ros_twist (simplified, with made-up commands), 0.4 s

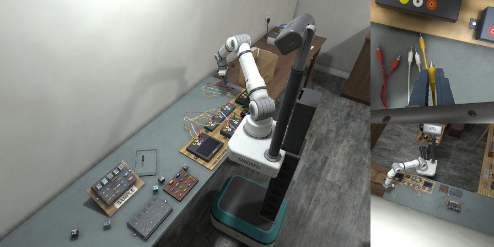R 460 -448 142, -25 -4 -97, -17 99 0, 9. Base. Camera -178 1125 1279, 40 -61 -68, -85 -52 -4

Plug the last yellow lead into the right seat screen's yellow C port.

twist: {linear: {x: -0.074, y: -0.037, z: 0.160}, angular: {x: 0.10, y: -0.68, z: -0.02}}
gripper: {position: 0.000}
cmd_vel: {linear: {x: 0.000, y: 0.000}, angular: {z: 0.000}}
